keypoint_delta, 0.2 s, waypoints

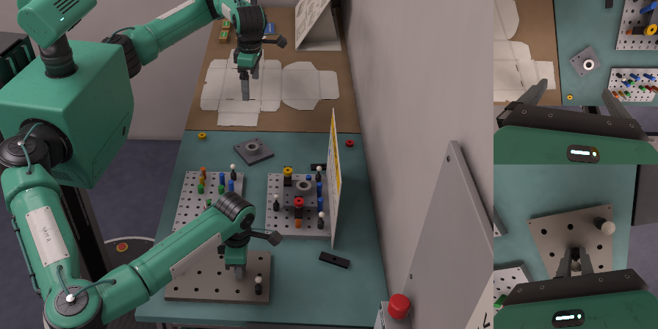R -48 992 738, 0 100 0, -7 0 -100, 17. L -12 797 1262, 0 100 0, -24 0 -97, 110. Camera 1886, -2 66 75, 100 3 0

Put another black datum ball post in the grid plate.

R501500501498500484500500516 L500500500
